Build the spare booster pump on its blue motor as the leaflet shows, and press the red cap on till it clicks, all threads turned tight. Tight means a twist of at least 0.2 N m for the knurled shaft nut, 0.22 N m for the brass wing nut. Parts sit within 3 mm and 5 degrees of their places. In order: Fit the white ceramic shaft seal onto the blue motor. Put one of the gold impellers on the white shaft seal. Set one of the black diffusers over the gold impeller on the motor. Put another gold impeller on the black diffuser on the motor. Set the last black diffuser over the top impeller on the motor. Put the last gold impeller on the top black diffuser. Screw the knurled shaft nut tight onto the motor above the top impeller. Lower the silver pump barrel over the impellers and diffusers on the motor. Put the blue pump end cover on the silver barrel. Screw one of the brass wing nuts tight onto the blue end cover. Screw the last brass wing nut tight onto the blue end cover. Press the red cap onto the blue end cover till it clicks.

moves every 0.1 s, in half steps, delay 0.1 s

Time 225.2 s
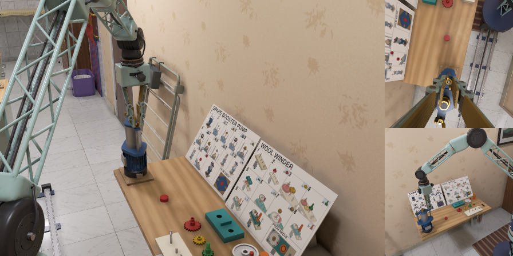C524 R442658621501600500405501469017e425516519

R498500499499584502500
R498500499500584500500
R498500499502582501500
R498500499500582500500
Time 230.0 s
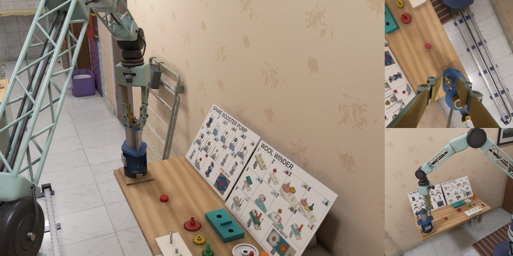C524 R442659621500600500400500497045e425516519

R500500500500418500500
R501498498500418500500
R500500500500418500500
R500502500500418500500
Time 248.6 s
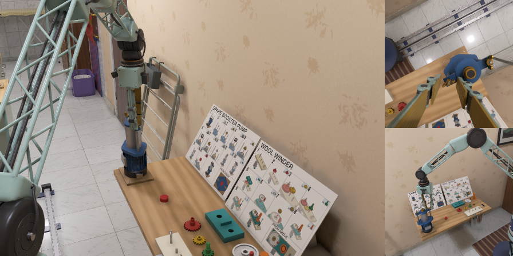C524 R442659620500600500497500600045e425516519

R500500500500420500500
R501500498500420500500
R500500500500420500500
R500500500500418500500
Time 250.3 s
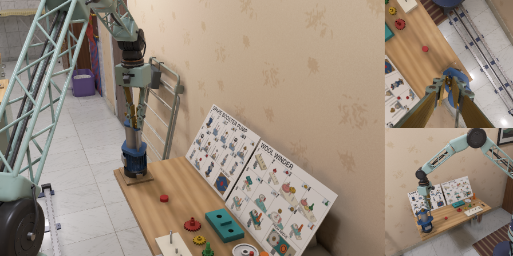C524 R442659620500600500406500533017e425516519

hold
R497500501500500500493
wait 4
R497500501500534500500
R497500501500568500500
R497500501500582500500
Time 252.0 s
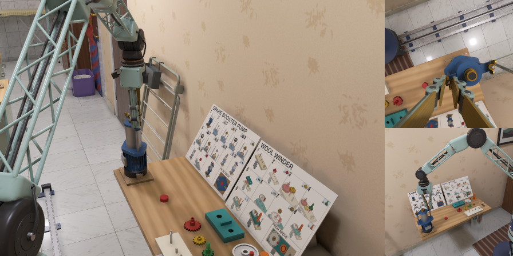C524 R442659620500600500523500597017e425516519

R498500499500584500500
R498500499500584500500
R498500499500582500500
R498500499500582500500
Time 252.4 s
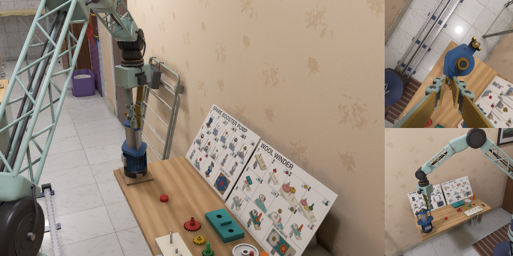C524 R442659620501600500575500566017e425517519

R498500499500582500500
R498500499500582500500
R498500499502580501500
R498500499502556501500
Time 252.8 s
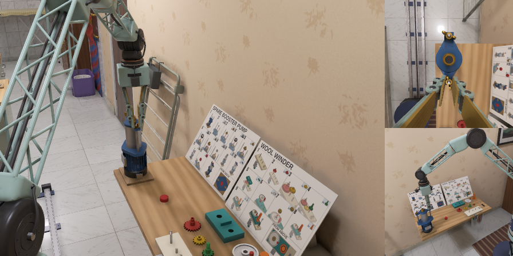C524 R442659620501600500599499513017e425516519

R498500499500526500500
hold
hold
R498500499499504502515
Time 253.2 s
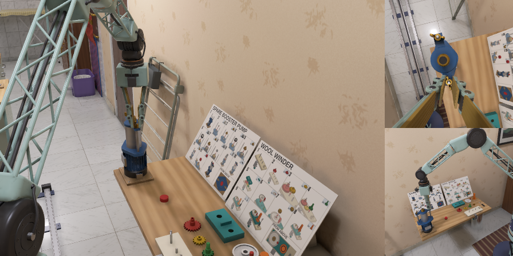C524 R442659620501600500600499503017e425516519

hold
hold
hold
hold
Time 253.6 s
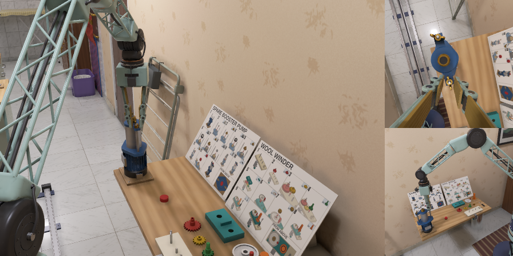C524 R442659620500600500600500502032e425516519

hold
hold
hold
R501478498498498499500
R504458495496496503500
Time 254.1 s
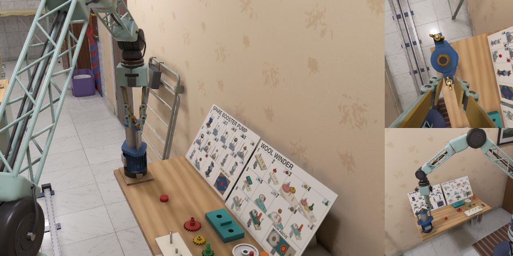C524 R442658620500600500600500502032e425516519

R510454485496492509500
R520472476494488517522
R528500465499482526500
R535528455503478535500
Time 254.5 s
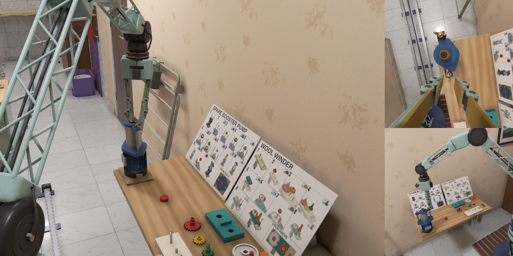C524 R445652616490599497599510511033e431514515

R540556448509476542500
R543572447514476544500
R543578447520478543500
R541574446526482539500
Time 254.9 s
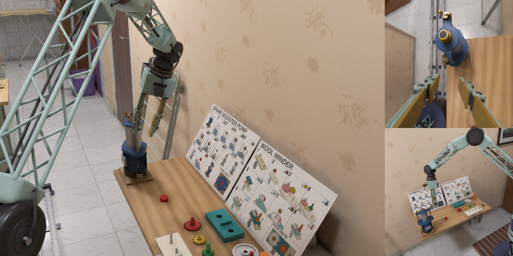C524 R454665604462593502588535530054e450518514

R539572450531486533500
R538568454534492527500
R535566455536496522500
R536564457538498514500
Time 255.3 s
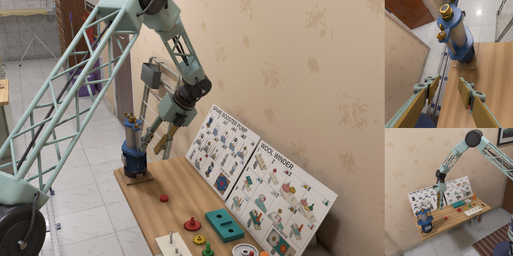C524 R461680595444581519577543547054e469524510

R533560458537502506500
R531558459535504501500
R531556464532506493500
R530554465528508487500
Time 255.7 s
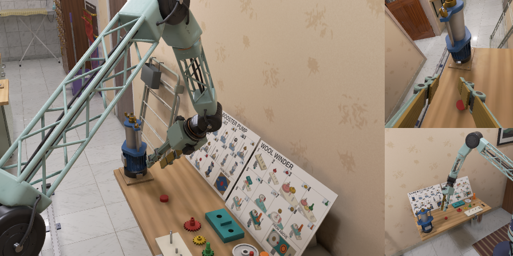C524 R468693587443571541578530556054e482529506

R525554466525510485500
R526558468522510482500
R525562472518510476500
R520562476512508475500
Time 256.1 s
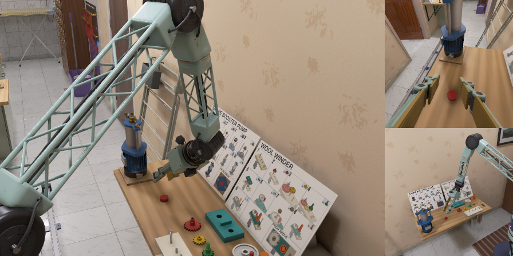C524 R474707579458569558585507553054e489534505

R511554487507506481500
R504540497503504488500
R498520499
hold
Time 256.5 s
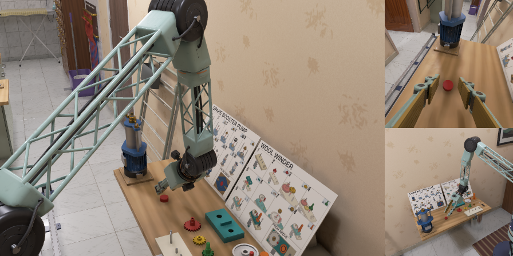C524 R475714578464570561586500551054e491539508

hold
hold
hold
R496516509
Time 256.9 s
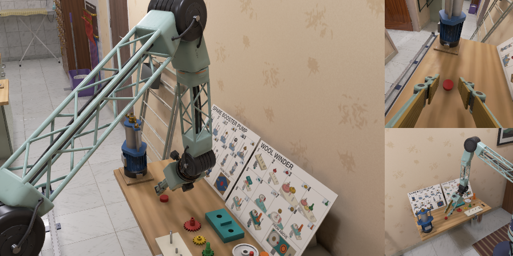C524 R475713578464571561586500551054e490538508

R491532518
R490544522
R490542517
R494534513
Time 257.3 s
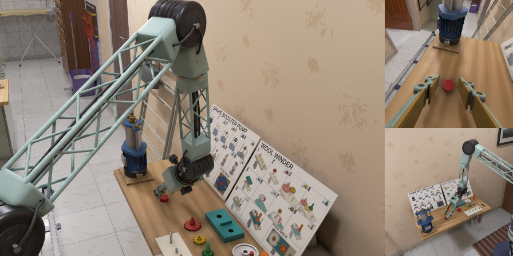C524 R473721582464571561586500551054e490546513

R496520509
R496506503
hold
R500500500
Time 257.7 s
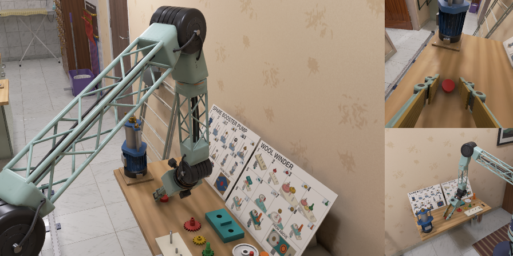C524 R472724583464571561586500551054e490548515

hold
hold
R500500500500500500472
hold
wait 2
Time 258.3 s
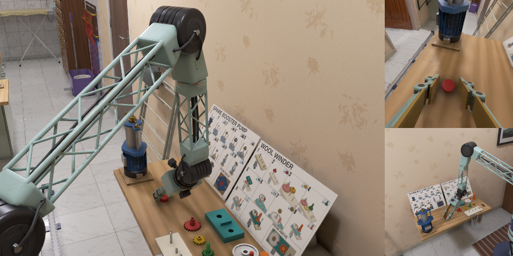C524 R472724583464571561586500551037e490548515

hold
hold
hold
hold
R499480502
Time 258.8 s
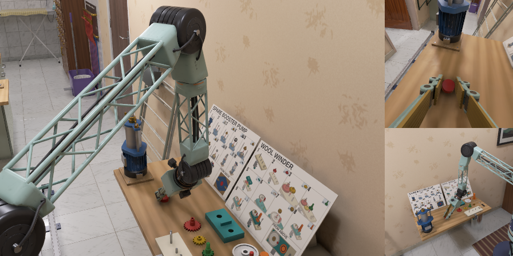C524 R472724583464571561586500551035e490548515

R498456504
R494428508
R489410515
R485400517
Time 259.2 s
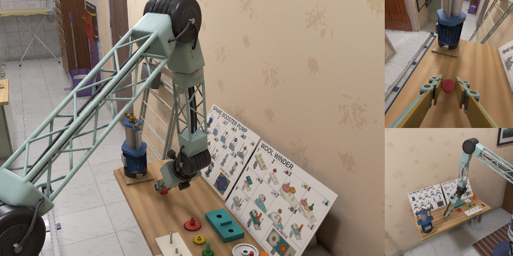C524 R471710585465571561586499551035e484536510

R487398518
R486398520
R485398522
R485398522
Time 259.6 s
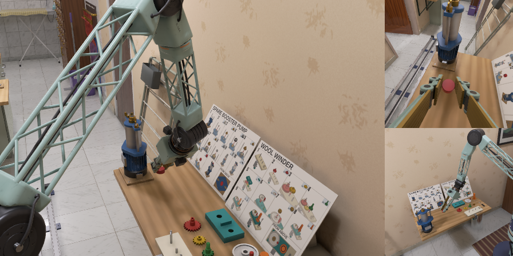C524 R468688589465571561586499551035e473518502

R485398522
R482396524
R480398528
R477404534
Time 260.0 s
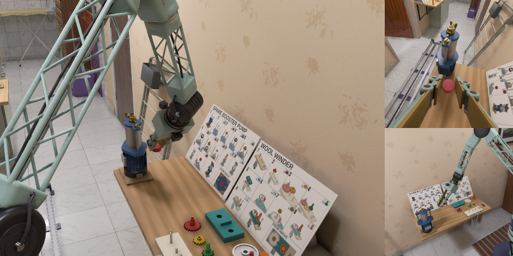C524 R464666594465571561586500551035e462504492

R472408540
R464418552
R457428562
R449446573
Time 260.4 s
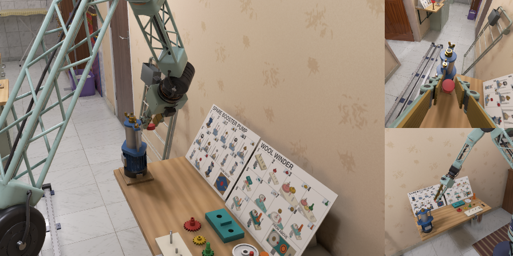C524 R457648605464572560586500551035e452497488

R444464580
R440486584
R440500584
R443512582
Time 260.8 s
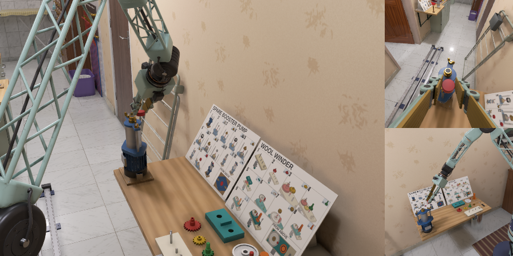C524 R443644624464572559586501552035e444499495

R450520572
R465526550
R482528524
R494518508
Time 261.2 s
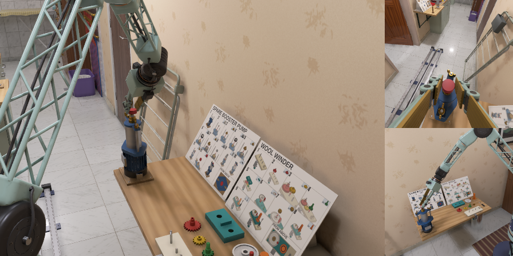C524 R437649634464571560586500551035e440505503

R499508502
hold
hold
hold
hold
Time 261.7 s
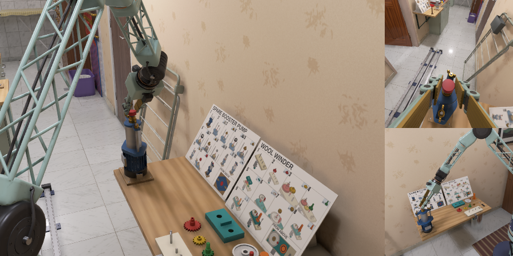C524 R437650634464571561586500551035e440506504

R500502500
R501508498
R501512498
R500512500
R500510500
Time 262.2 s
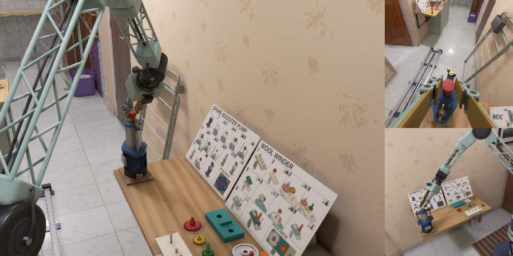C524 R437651634464571561586500551035e441506505

R500510500
R500512500
R500512500
R500510500
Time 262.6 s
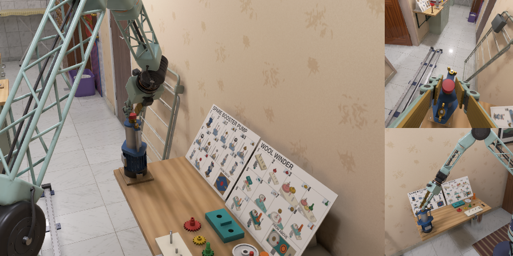C524 R437654634464571561586500551035e441508506

R501510498
R501512498
R500516500
R500500500498500499500
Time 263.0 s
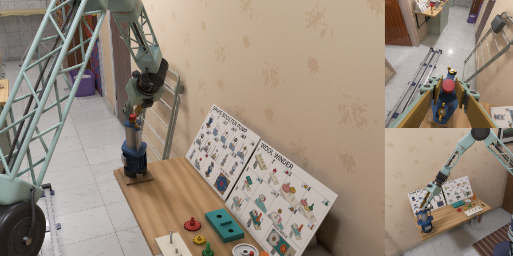C524 R437655634464570561586500551035e442508507

hold
hold
hold
hold
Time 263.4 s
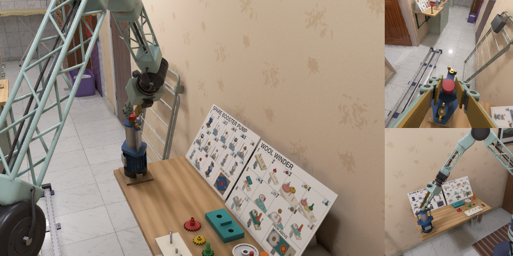C524 R437655634464570561586500551035e441508506

hold
R500500500500500500519
R500500500498500499500
hold
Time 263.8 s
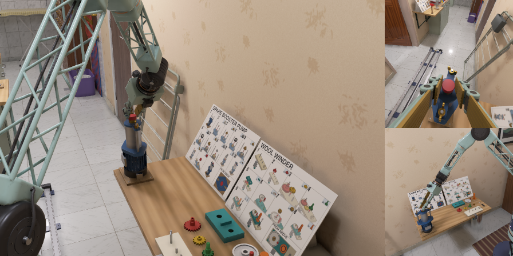C524 R437655634464571561586500551045e441508506

hold
hold
hold
R506486487
R515468474
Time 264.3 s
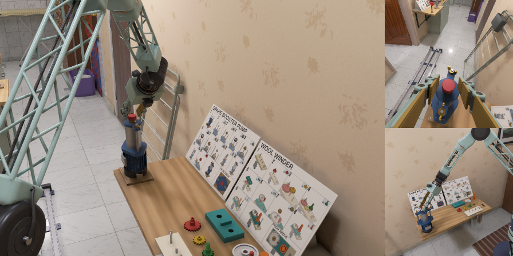C524 R437653632464571561586500551054e441507505

R523444460
R529432454
R530420450
R530414452
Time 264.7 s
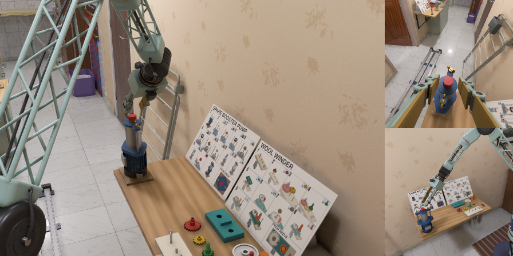C524 R443640623465570562586499550054e442497493

R525418457497498501500
R523424460
R517442468
R514462480
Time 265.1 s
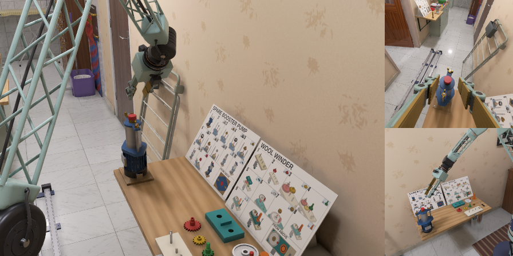C524 R448624615465571561586499551054e441489480

R508484493
R501496498
hold
hold
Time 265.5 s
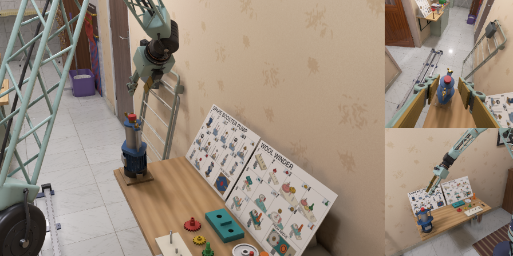C524 R448621614464571561586500551054e441488479

hold
hold
hold
hold
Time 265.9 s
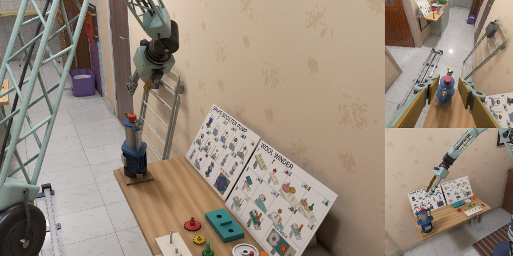C524 R448621614464571561586500551054e441488479

hold
hold
hold
hold
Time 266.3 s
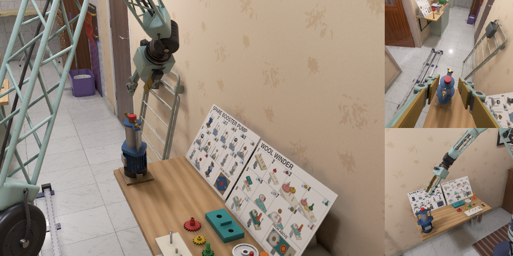C524 R448621614464571561586500551054e441488479

done
